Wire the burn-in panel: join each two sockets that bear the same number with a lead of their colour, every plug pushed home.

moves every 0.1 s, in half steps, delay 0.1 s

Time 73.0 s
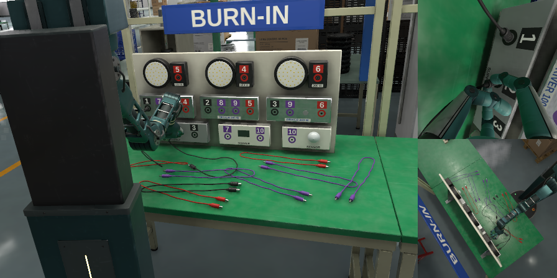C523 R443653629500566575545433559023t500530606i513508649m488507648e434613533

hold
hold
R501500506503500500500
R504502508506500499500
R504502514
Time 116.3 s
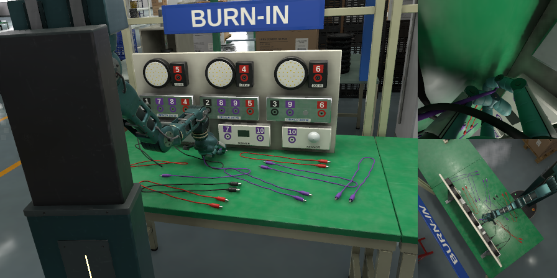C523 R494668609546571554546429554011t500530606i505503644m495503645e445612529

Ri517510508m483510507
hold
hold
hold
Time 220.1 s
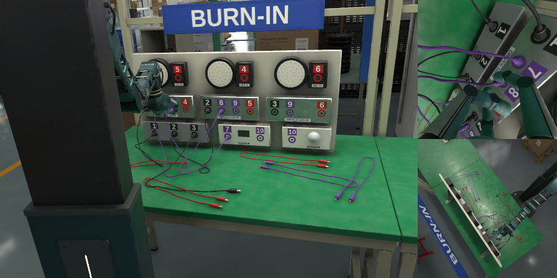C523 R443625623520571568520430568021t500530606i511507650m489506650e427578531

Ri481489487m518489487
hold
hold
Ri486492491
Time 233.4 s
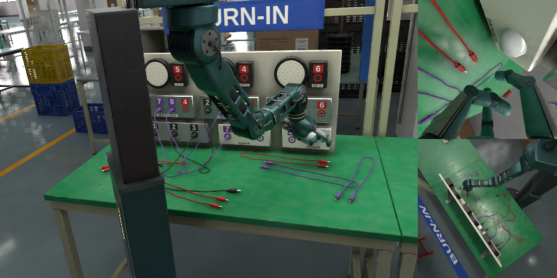C523 R593648574570571510570429510037t500530606i522513652m478512653e519603524

R502518504
R502532507
R501536508
R502532507
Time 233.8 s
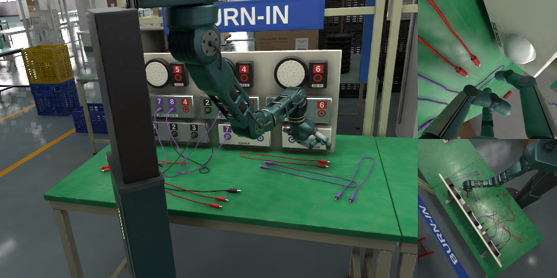C523 R593653576570571509570429510037t500530606i522513652m478512653e519603525

R502524504
R500514503
hold
R500502500
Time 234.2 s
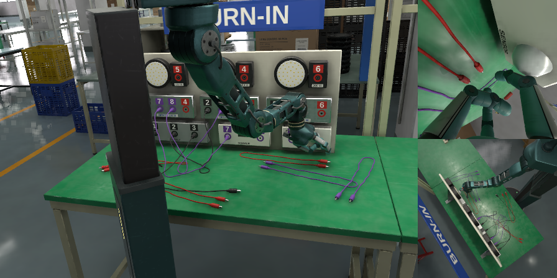C523 R593657576570571510570429510037t500530606i522513652m478512653e519602525

hold
hold
hold
hold
R500514503500504500500
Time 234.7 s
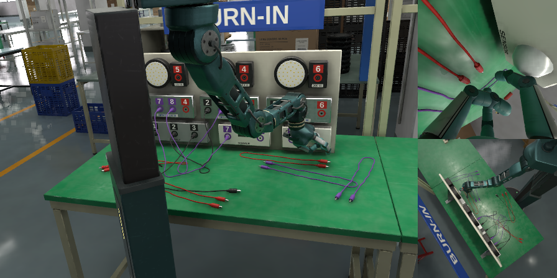C523 R593657576570571510570429510037t500530606i522513652m478512653e519602525

R499526504500506500500
R499536507500508500500
R498542512500508500500
R500538513i503501501
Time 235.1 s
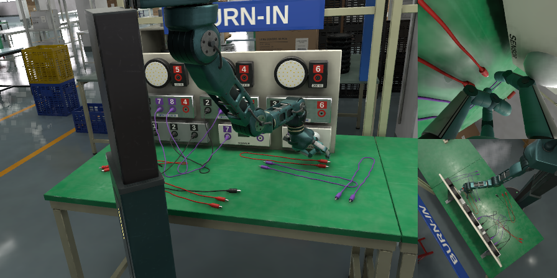C523 R593664576570571506571429506036t500530606i520512652m478512653e520601527

R501528511i504503501
R501518506i506503501
R500510500
Ri502501500
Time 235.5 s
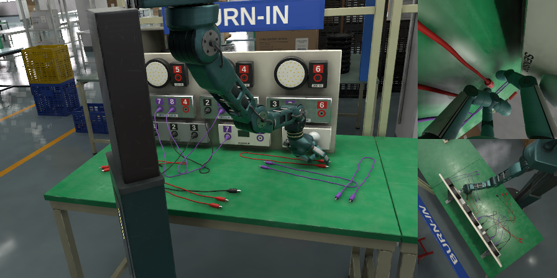C523 R593668578571571506570429506039t500530606i524514653m478512653e521600528

Ri498499500
hold
Ri497498500
hold
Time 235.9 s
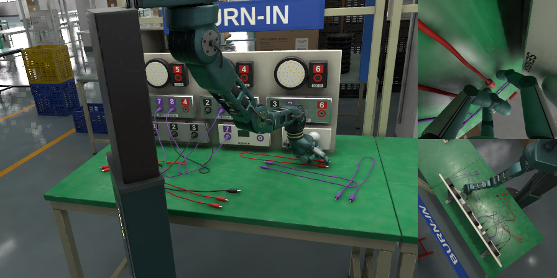C523 R593668578571571506570429506038t500530606i523514653m478512653e521600528

hold
Ri492495500m509495500
Ri480488491m521488490
Ri477487487m522487487
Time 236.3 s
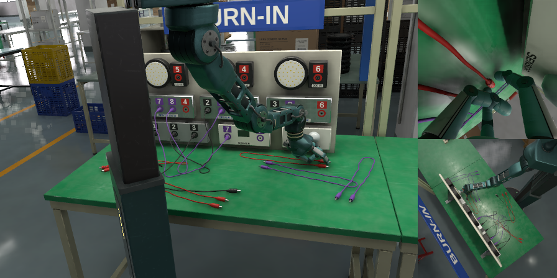C523 R593668578571570506570429506027t500530606i515509652m485509652e521599528

Ri478487486m522487486
Ri479488485m521488485
Ri479488484
hold
hold
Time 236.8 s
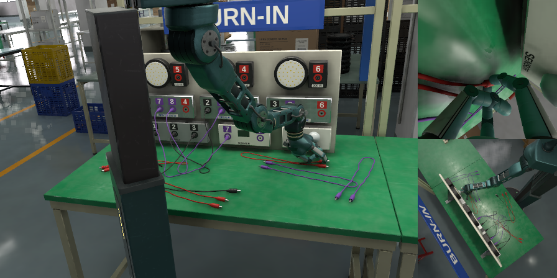C523 R593668578571571506570429506021t500530606i511506649m488507650e521599528

hold
hold
R498490499
R498474499
R500452500
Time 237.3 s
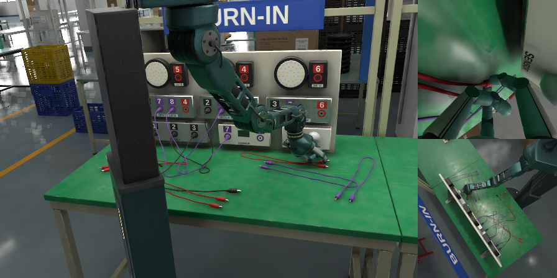C523 R593667578570571506571429506021t500530606i511506649m488507650e521600528

R500438500500502500500
R500454503
hold
R502500501
